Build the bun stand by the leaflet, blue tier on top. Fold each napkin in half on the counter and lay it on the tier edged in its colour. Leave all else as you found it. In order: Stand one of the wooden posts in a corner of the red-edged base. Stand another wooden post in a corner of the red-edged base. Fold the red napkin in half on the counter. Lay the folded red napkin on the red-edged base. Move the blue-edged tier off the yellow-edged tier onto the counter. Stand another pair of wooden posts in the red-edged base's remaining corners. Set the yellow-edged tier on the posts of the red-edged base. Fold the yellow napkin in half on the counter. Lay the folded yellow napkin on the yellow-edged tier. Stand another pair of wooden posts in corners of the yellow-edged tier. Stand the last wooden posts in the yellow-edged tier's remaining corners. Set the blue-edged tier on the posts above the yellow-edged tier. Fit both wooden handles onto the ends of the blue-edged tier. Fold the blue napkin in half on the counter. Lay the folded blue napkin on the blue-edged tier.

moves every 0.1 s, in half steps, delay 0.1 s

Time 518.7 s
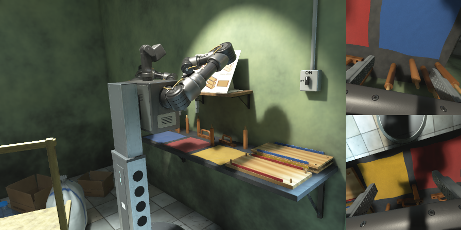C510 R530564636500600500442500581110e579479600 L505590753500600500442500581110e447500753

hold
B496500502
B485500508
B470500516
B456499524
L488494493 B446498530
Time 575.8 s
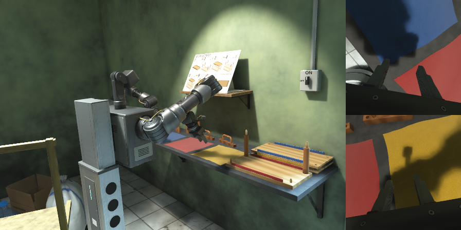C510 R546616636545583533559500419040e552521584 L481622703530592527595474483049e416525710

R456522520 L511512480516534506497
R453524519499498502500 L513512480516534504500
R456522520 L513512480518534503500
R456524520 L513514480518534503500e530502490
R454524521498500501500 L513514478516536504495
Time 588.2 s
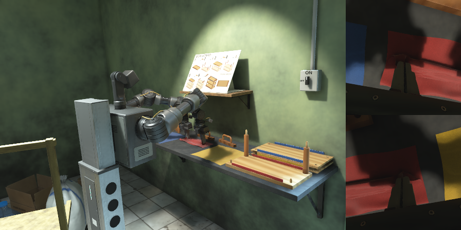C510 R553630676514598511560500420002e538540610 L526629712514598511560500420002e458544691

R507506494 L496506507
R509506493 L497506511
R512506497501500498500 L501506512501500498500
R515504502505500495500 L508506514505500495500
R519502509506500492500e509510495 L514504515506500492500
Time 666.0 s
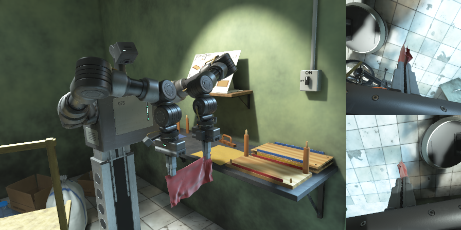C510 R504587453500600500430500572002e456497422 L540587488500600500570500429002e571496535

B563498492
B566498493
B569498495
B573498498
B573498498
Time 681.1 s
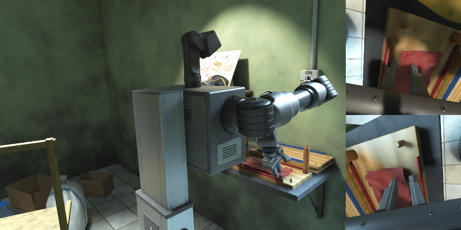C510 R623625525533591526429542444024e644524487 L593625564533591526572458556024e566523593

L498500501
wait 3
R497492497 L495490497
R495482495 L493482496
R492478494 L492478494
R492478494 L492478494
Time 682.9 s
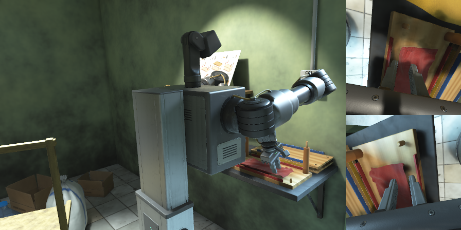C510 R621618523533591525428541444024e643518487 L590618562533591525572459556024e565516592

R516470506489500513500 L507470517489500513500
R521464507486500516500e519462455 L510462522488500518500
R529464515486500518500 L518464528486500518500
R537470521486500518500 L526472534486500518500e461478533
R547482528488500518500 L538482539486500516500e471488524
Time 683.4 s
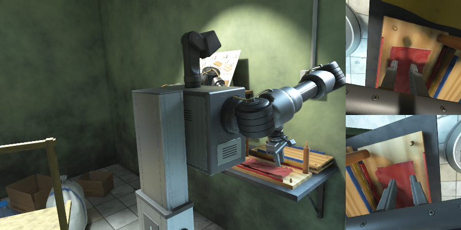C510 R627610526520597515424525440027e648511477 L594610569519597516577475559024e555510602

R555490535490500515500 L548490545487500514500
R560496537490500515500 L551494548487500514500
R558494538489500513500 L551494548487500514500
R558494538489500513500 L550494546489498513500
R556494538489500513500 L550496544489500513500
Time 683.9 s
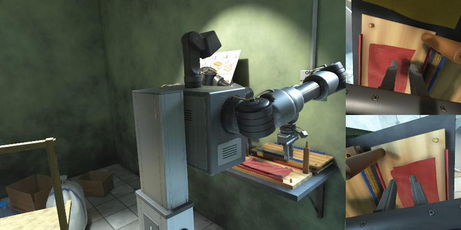C510 R642608535507600505422508438027e648512478 L606608580506600505578492561024e554511604

R556496537491500511500 L548498545492500510500
R551500536494500508500e476508542 L547500543494500508500
R548504532e476510542 L544502540
R544506531 L541504536
R544508531 L541508534
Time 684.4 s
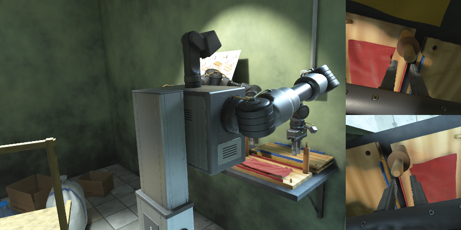C510 R656609545500600500421500438027e642515487 L619608592500600499579500562024e561514597

R541508530500500500500 L540510533
R534514526 L534514526
R526520520 L524520520
R513526511 L513526511
R505530503 L505530503
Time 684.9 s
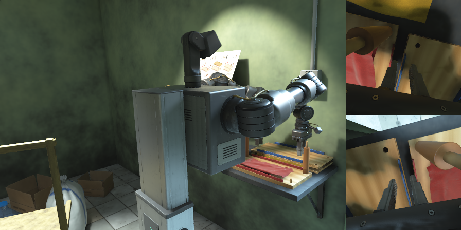C510 R662614550499600500421499438027e637522496 L625614597500600500579500562024e566520592

R500528500 L500528500
R500522500e501522502 L500520500
Re504516499
R500502500
hold
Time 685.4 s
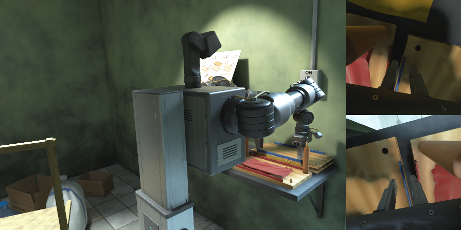C510 R663617550500600500421500438027e637527496 L625617597501600500579500562024e567524592

hold
hold
R498506501500500500494 L499506498501500502497
R498512501500500500489 L499514498501500502492
R499520498 L501522498
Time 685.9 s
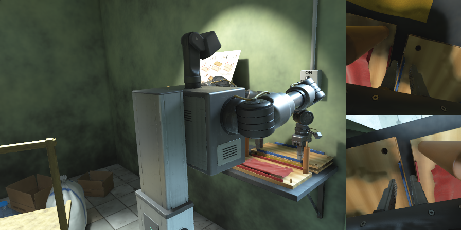C510 R662619550500600500421500438017e637527496 L625619597500600500579500562016e567525591

R499524498 L503524497
R500522500 L501522498
R498514501 L499516498
R500508500 L500508500
hold
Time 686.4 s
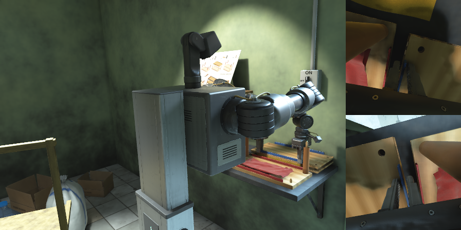C510 R662622550500600500421500438016e637530496 L626622596500600500579500562016e568528590

hold
R500504500500500500484 L500504500500500500484
hold
hold
L500504500498500501500
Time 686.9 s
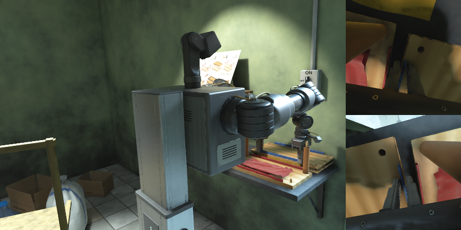C510 R662622550501600500421501438004e637530496 L626622596500600501579499562004e568528590

hold
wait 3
R498502501 L500500500
R498498501 L500498500
R498492501 L499492498
R498484499 L498484499
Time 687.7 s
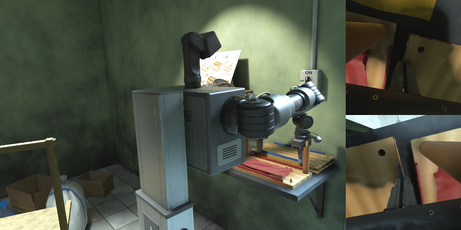C510 R662622550500600500421500438004e637530496 L625622596500600500579500562004e568528591

R498480499 L497480497
R498480499 L499480498
R498484499 L499484498
R500486500 L499486498
R500492500
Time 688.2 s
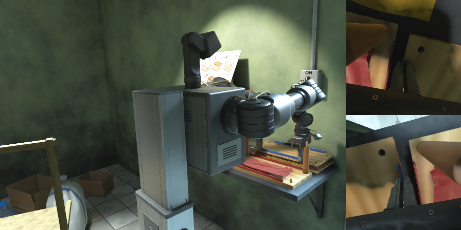C510 R662619549500600500421500438004e638527495 L625619596499600500579501562004e567525591

hold
hold
hold
R500492500 L502492499
R500484500 L500484500
R500474500 L500474500
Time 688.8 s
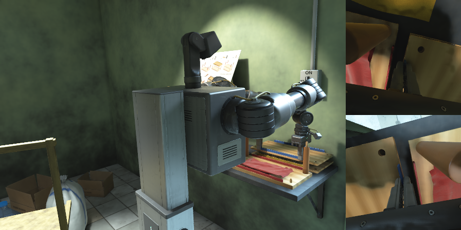C510 R662617549500600500421499438004e638526495 L625617596499600499579501562004e567524591

R498468501 L499468498
R500466500 L499464498
R498464501 L499464498
R500460500 L499460498
R499458498 L499458498
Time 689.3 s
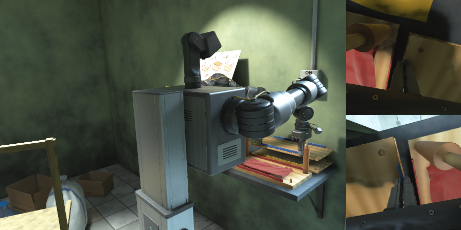C510 R662610549500600500421500438004e638521494 L625610596500600500579501562004e566518591

R498452501 L499452498
R498448499 L499448498
R498446501 L500446500
R498446501 L499446498
R498446501 L500446500
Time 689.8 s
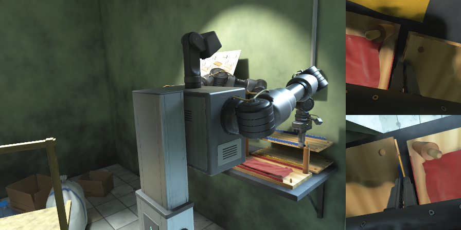C510 R661596549500600500421500438004e637513493 L625596596499600500579501562004e565511591

R498446501 L499446498
R498446501 L499446498
R498446499 L499446496
R492452492e497460488 L492452492
R484460486e502454477 L483460484
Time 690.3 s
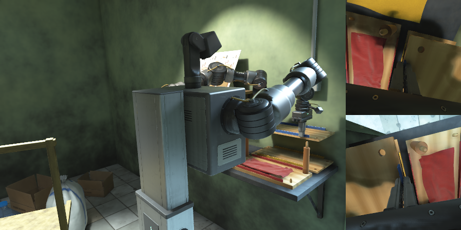C510 R661584548500600500421500438004e635504492 L624584595500600500579501562004e563503589

R471470477e512454461 L472470474e471462516
R462478469e518464453 L464478468e466460520
R457482464e523470448 L458482462e463464523
R456488460e525478449 L456488460
R453492459e522478450 L455494458
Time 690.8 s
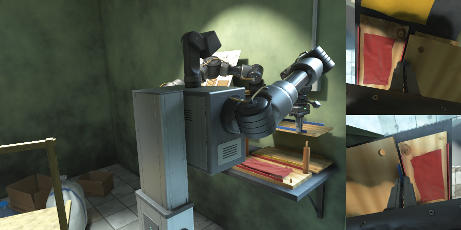C510 R653579541500600500421500438004e639496481 L616579588500600500579500562004e555494594

R453496459e514472453 L453496459
R451498458e511474456 L453498457
R450498456e513482457 L450498456
R450496456 L452498455
R450498456 L453498457
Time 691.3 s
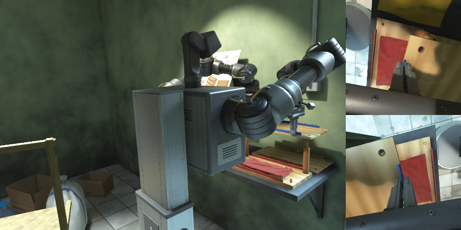C510 R641579531500600500421500438004e643491470 L604579578500600500579500562004e548492599

R450498456 L453498457
R453498457500500500500 L453498459
R458496462 L458498462499502498500
R464496466500500500500 L464498466
R472498474 L472498474
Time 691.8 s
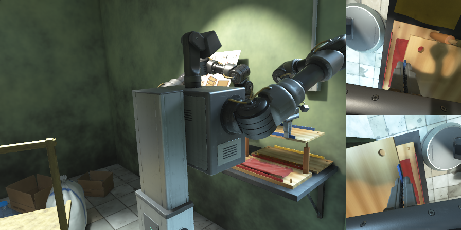C510 R630579520500600500421500439004e645490463 L593579567500600500579500561004e545492602

R480498481 L480498481
R486498487 L486498487
R489498491e500492492 L491498490
Re499494496 L494498493
R497498497 L497498497
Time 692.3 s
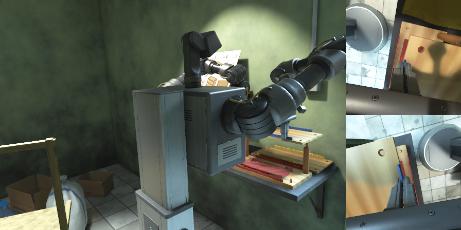C510 R625579516500600499421499439004e645489462 L589579563500600499579500561004e544491602

hold
hold
hold
L500498500501500498500
hold
hold
R500498500502500499500
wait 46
B500500502
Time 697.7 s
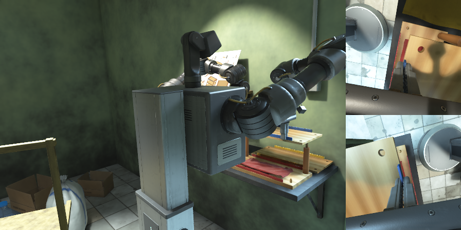C510 R625579516500600500421500439004e645489462 L589579563500600500579500561004e544491602

B500500506
B500500513
B500500520
R497496503 L497498503 B500500528
B500500534
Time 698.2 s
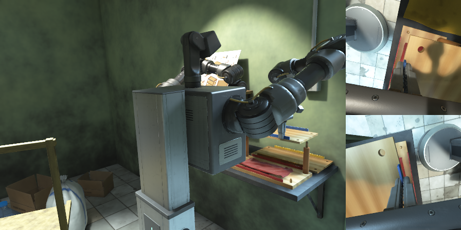C510 R623579522500600500424499435004e646489469 L584579567500600500576500565004e537491604

B500500541
R498498501 B500500547
B500500553
B500500558
B500500563
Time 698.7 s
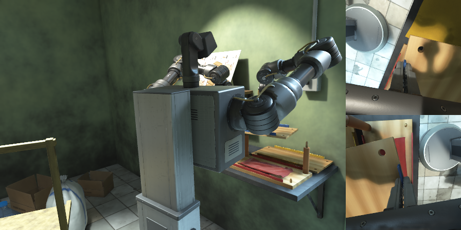C510 R612579541500600500437499422004e645489493 L566579578500600500563500578004e514491606

B500500567
B500500571
R498496501 L498498499 B500500576
B500500579
B500500581
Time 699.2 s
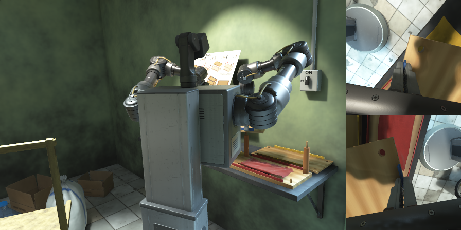C510 R591579565500600499460499408004e635489527 L537579589500600500540500592004e479491601

L498498499502500499500 B500500584
B500500585
R499498498504500501500 B500500587
L500498500502500499500 B500500586
B500500586
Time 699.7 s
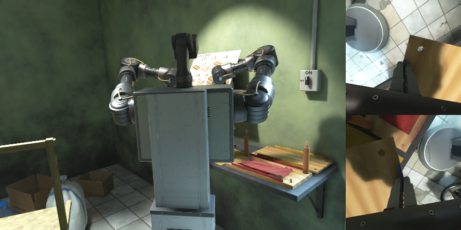C510 R555579586500600500494500400004e613489562 L496579589500600500506500600004e441491584

R500496500 B500500586
B500500583
B500500583
B500500580
B500500578
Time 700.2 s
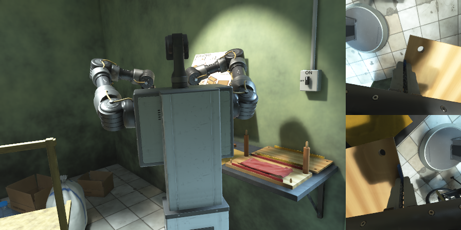C510 R523579593500600500522500402004e582489588 L465579580500600500478500598004e411491556

B500500573
B500500569
B500500564
B500500559
R502498499 B500500553
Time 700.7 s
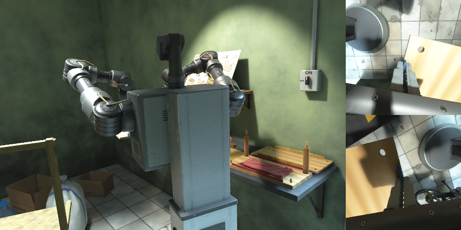C510 R491579591500600500547500412004e552489601 L439579563500600500453500588004e394491528

B500500548
B500500542
B500500535
L502498501 B500500529
R502496499 B500500522
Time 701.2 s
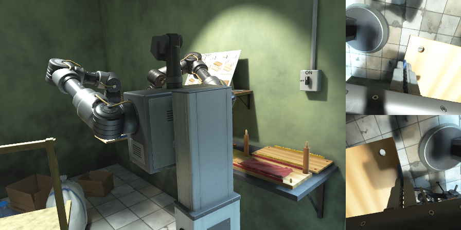C510 R477579587500600500558500418004e533489606 L428579553500600500442500582004e388491510

B500500515
R504496499 L504498501 B500500508
B501500502
B505500500
R500498500 B512500499
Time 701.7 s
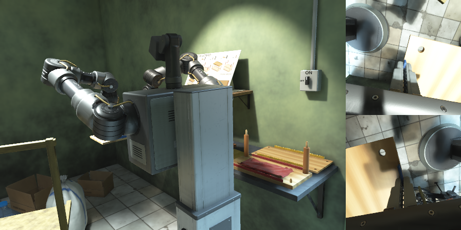C510 R474578587500600500560501420004e529489607 L426578551500600500440500580004e386491507

B518500499
B524500499
L497500503 B530500500
B536500500
B541500500
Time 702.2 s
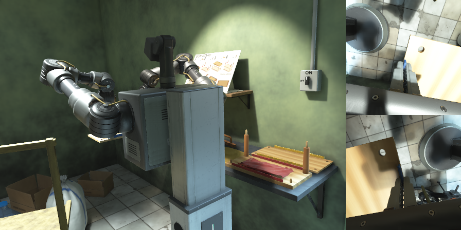C510 R466578598500600500560500420004e521489618 L418578562500600500440500580004e379491518

B546500499
B551500499
B556500500
B560500500
B563500500
